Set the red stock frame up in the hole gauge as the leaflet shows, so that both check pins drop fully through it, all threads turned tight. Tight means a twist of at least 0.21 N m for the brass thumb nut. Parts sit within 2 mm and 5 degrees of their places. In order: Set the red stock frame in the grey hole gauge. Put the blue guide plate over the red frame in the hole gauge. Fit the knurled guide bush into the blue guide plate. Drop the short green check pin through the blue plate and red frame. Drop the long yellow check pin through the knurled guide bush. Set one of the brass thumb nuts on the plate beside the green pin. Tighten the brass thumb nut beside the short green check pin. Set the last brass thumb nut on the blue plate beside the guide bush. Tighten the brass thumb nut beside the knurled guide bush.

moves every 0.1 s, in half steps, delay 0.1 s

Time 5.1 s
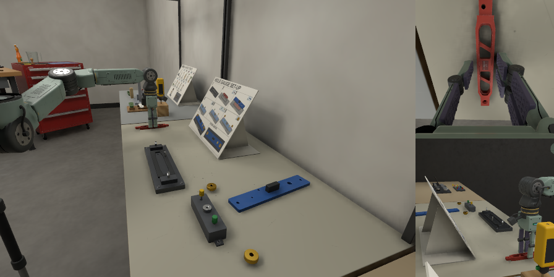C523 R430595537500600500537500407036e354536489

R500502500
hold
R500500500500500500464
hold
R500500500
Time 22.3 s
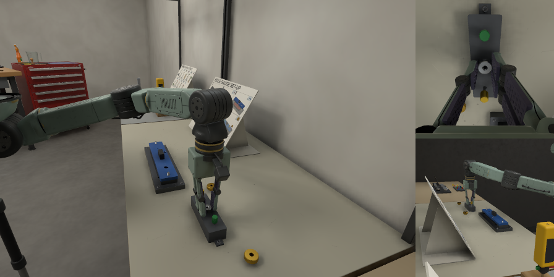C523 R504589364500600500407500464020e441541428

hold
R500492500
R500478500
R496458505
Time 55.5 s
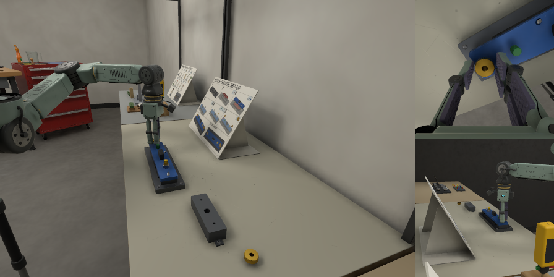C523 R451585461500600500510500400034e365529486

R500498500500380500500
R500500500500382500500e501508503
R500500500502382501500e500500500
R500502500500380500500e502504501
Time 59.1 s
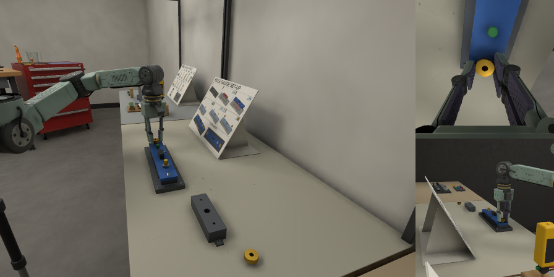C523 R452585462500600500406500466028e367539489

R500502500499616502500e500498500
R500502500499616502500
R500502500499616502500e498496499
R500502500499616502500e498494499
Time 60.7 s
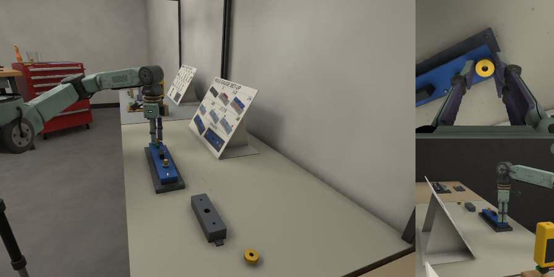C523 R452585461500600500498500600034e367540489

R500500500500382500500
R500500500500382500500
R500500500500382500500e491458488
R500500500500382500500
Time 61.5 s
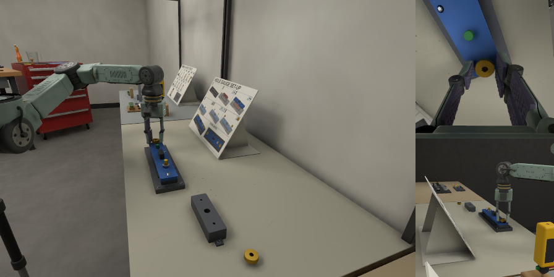C523 R452585462500600500401500484034e365529486

R500502500500380500500e497502501
R499500502500380500500e498500499
R500500500500378500500e499504502
R500500500500382500500e502504501
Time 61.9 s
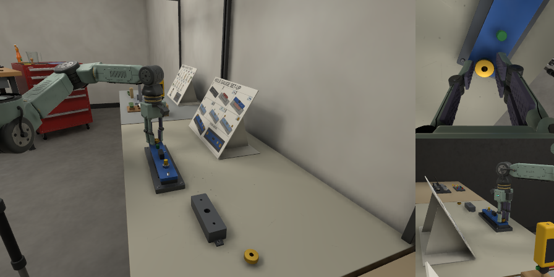C523 R451585462500600499449499414034e365529486

R500500500502382501500e501494498
R500500500502382501500e500500500
R500500500500380500500e500498500
R500500500500380500500e501508503
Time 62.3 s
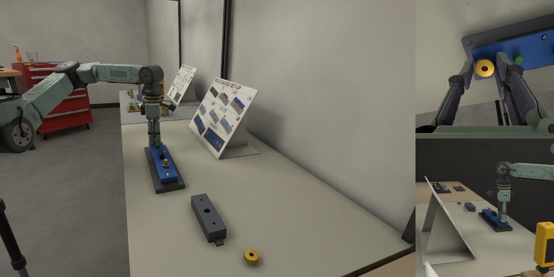C523 R451585461500600500532500405034e365529486

R500498500500380500500
R500500500500382500500e500502500
R500500500500380500500e500500500
R500502500500380500500e503510503
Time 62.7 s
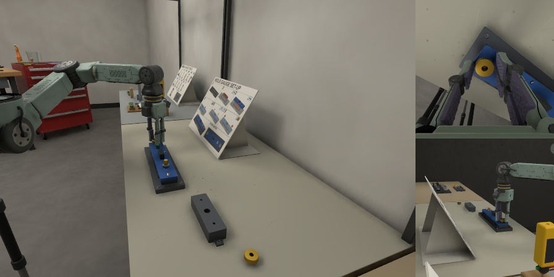C523 R451585461500600500593500464034e365529486

R500500500502382501500e500498500
R500500500500380500500e501492496
R500500500500380500500e501496498
R500500500500388500500
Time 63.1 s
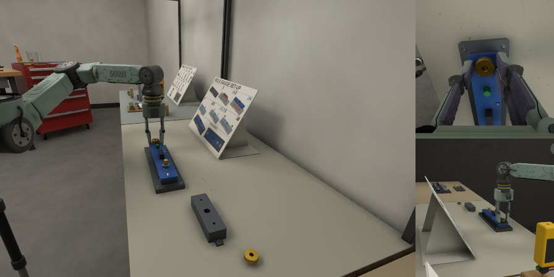C523 R452585462500600500587500549034e365529486

R500500500500430500500
R500500500500472500500
R500500500
hold
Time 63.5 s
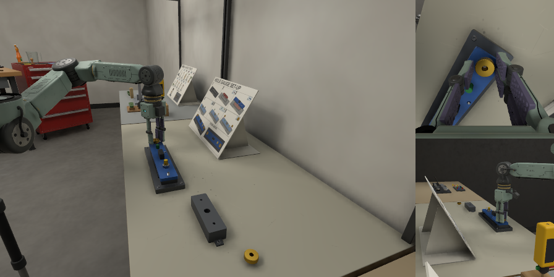C523 R452585461500600500560500580034e364526485

R500500500500502500488
R500500500500508500500
R500500500500520500500e502514505
R500500500500546500500
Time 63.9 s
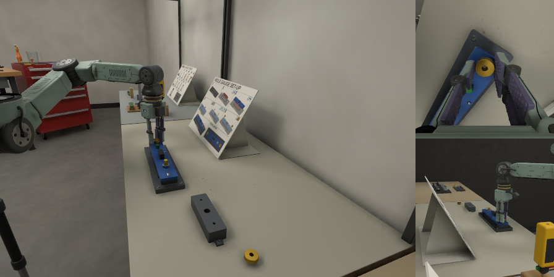C523 R452585461500600500563500578029e365528485

R500500500500572500500
R500500500500596500500
R500500500500608500490
R500500500500614500500
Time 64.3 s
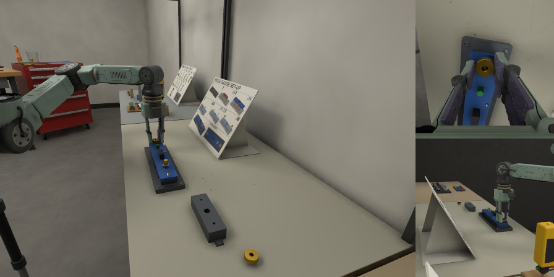C523 R451585461500600500595500533028e366533487

R500500500500616500500e509542512
R500500500498616499500
R500500500498612499500e502506501
R500500500500614500500
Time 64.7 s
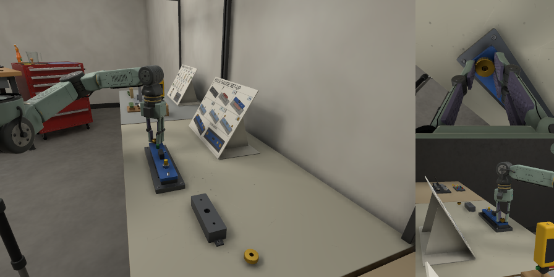C523 R451585462500600500587500451028e367539489

R500500500500614500500
R500500500500616500500e500498500
R501500498500614500500e499488497
R501500498500614500500e500498500
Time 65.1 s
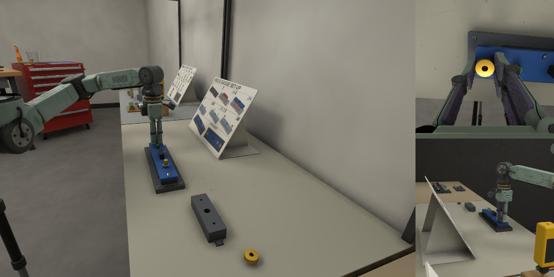C523 R451585462500600500523500403028e367539489

R500500500500614500500e498496499
R501500498500616500500
R501500498500618500500e500500500
R501500498499616502500e501494498
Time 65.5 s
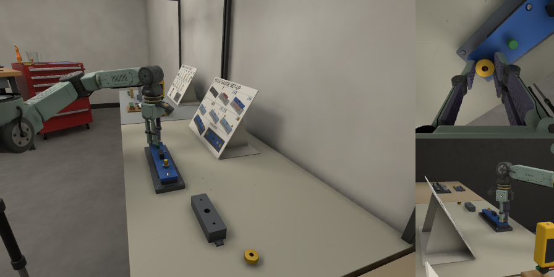C523 R451585462500600500444500417028e367540489

R501500498499614502500
R501500498497616501500e502502501
R501500498497614501500e498494499
R501500498500616500500
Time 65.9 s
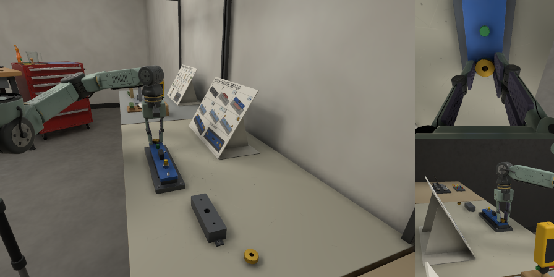C523 R452585462500600500401500486028e367539489

R500500500500616500500e498498499
R500500500500616500500e498498499
R500500500500614500500e502504501
R500500500500616500500e498496499
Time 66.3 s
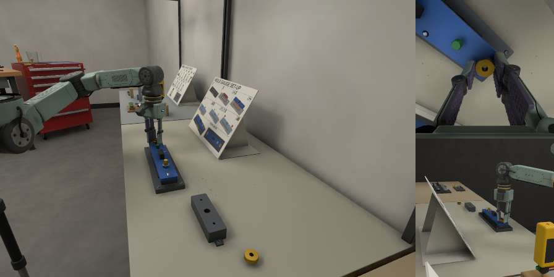C523 R452585462500600500423500564028e367540489

R500500500500616500500
R500500500499616502500
R500500500499608502500
R500500500500566500500
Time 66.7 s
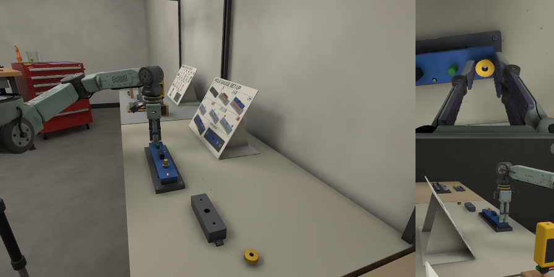C523 R452585462500600500496500600028e368543490

R500500500500526500500
hold
hold
R500500500500484500510
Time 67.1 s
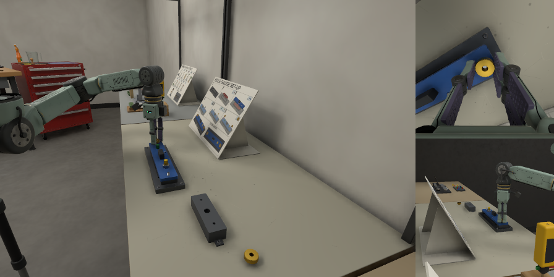C523 R452585462500600500516500599028e368544490

R500500500500464500506
R500500500500430500500e493474495
R500500500500400500500
R498498499500382500500
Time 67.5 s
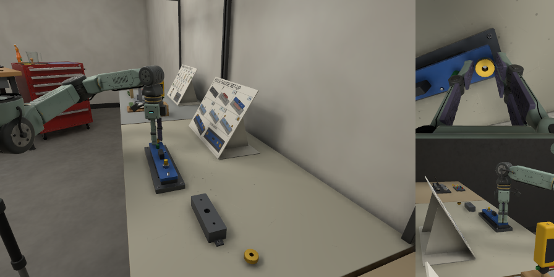C523 R452585462500600500480500598034e367539489

R500500500500378500500
R500500500500378500500
R500500500500382500500
R500498500501382498500
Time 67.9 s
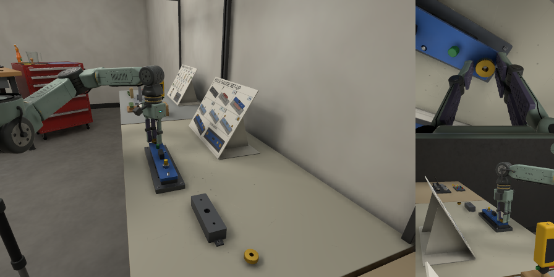C523 R452585461499600500412500548034e366532487

R500500500501380498500e496484494
R500500500500382500500e497492497
R500500500500382500500e500500500
R500498500500378500500e500498500
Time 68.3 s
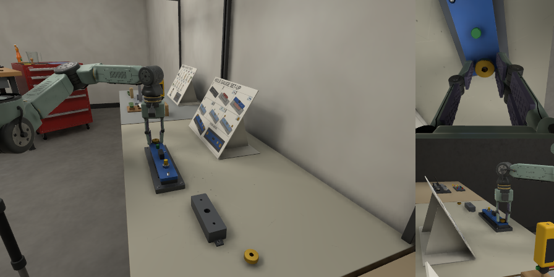C523 R452585462500600500406500465034e365529486

R500500500500378500500e501506503
R499502502500380500500e500502500
R500500500500380500500e499496497
R500498500500382500500e500500500
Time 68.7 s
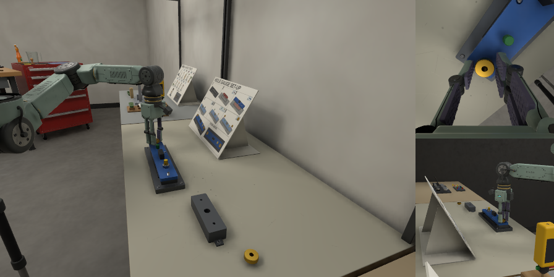C523 R452586462500600500468500405034e365529486

R500500500500380500500e500500500
R500502500500380500500e501506503
R500500500502380501500e501494498
R500500500500380500500e502504501
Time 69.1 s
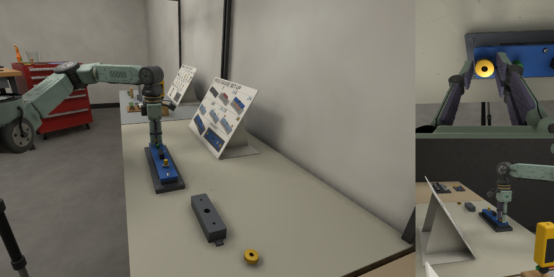C523 R452585462500600500552500414034e365529486

R500500500500382500500e501496498
R500500500500380500500e500500500
R500498500500378500500e501496498
R500500500500380500500e501508503
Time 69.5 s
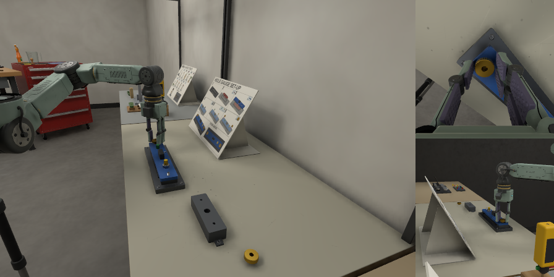C523 R452585461500600500599500484034e365529486

R500500500500380500500e502502501
R500500500500380500500
R498500499500390500500
R500500500500428500500
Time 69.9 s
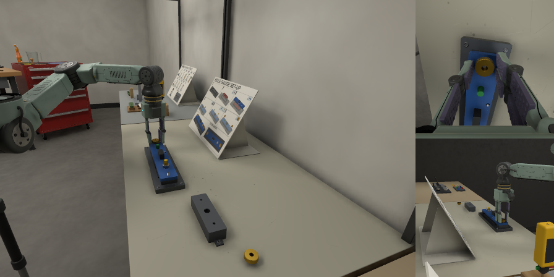C523 R452585462500600500576500565034e364526485

R500500500
hold
hold
R500500500500508500488
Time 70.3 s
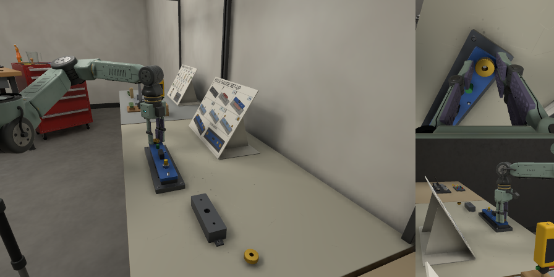C523 R452585461500600500560500580034e364525484

R500500500500520500500
R500500500500546500500
R500500500500574500500e506532513
R500500500500594500500
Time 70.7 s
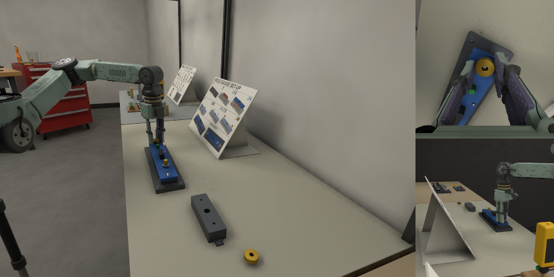C523 R451585461500600500577500564029e364528486

R500500500500608500500
R500500500500614500490
R500500500500614500500
R500500500500616500500
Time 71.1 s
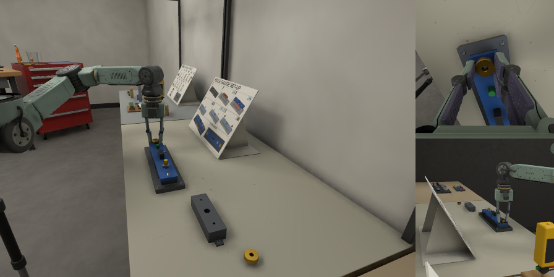C523 R451585462500600500600500491028e366535488

R500500500500614500500e512540508
R500500500500614500500e505520504
R500500500500614500500e500500500
R500500500500616500500
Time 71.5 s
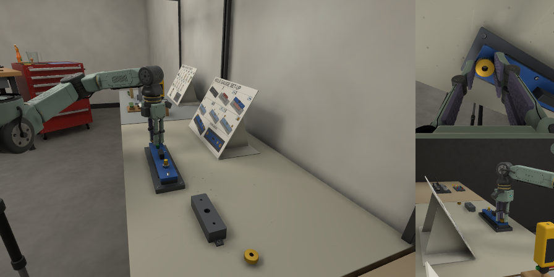C523 R451585462500600500561500421028e367539489

R500500500499616502500e501494498
R501500498499616502500e501494498
R501500498500614500500
R501500498498614499500e500498500
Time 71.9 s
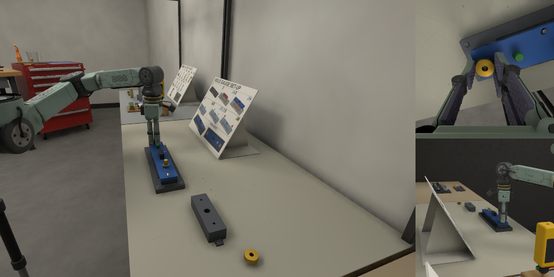C523 R451585462500600500482500402028e367540489

R501500498498616499500
R501500498500614500500e500500500
R500500500500616500500e499492497
R500500500500616500500
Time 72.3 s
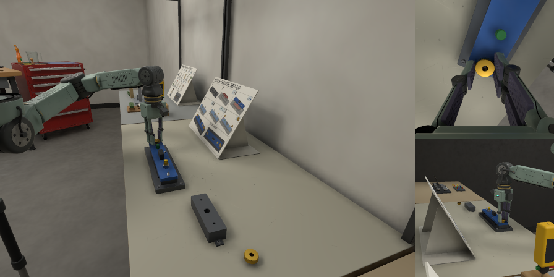C523 R452585462500600500415500447028e367539489

R500500500500616500500e501510503
R501500498499614502500e500496500
R501500498499616502500
R500500500499612502500e498496499
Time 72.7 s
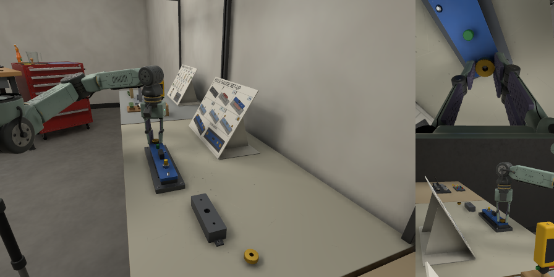C523 R452586462500600500404500528028e367540489

R500500500499614502500e499490497
R500500500500616500500
R500500500500614500500
R500500500500618500500
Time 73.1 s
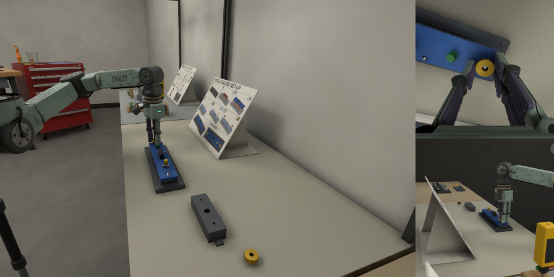C523 R452586462500600500456500590028e367542490

R500500500500606500500
R500500500500568500500
R500500500500528500500
hold
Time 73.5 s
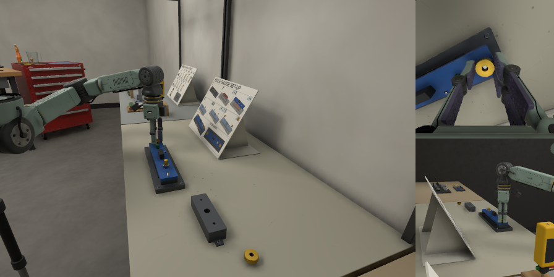C523 R452586462500600500515500599028e368546490

hold
R500500500500484500510
R500500500500462500506
R500500500500430500500
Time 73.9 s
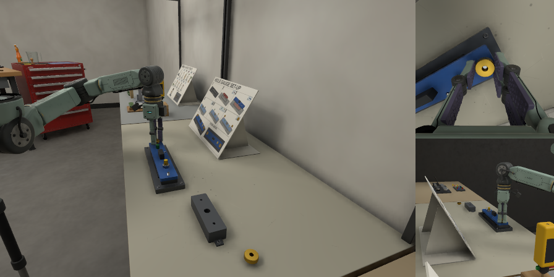C523 R452586462500600500508500600033e368545490

R500500500500402500500
R500500500500386500500
R500500500500382500500
R500500500500382500500e490464492
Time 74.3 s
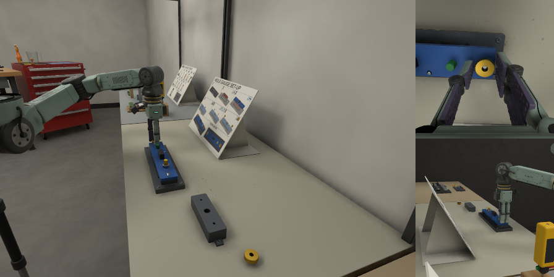C523 R452586461500600500442500581034e367539489

R500500500500382500500
R500500500500386500500
R500500500500384500500
R500500500500382500500
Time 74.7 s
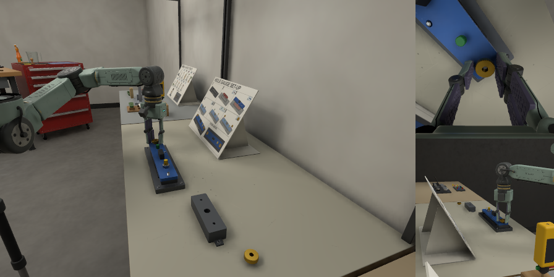C523 R452586461500600500401500510034e365532487

R500500500500384500500e495488496
R500500500501382498500
R499500502500382500500e499506502
R500498500500382500500e499502502
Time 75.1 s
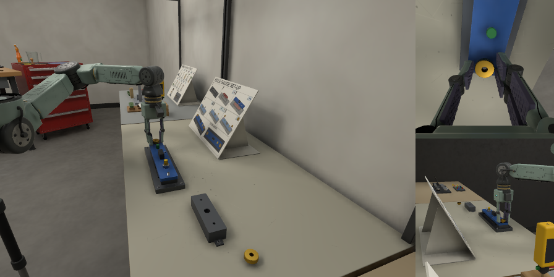C523 R452586462500600500426500433034e365529486

R500500500500382500500e501506503
R500500500502384501500e500500500
R500500500500384500500e501498498
R500500500500386500500e500500500
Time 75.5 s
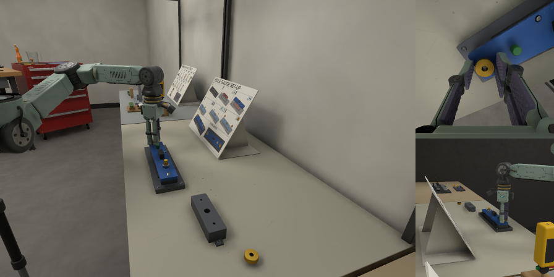C523 R452586461500600500502500400034e365529486

R500500500500384500500e499492497
R500500500500382500500e499504502
R500500500500384500500e500500500
R500500500500382500500e503510503
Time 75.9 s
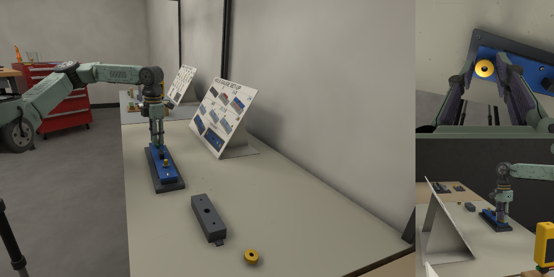C523 R452586461500600499576499435034e365529486

R500500500502390501500e502502501
R500500500500430500500
R500500500500474500500
hold
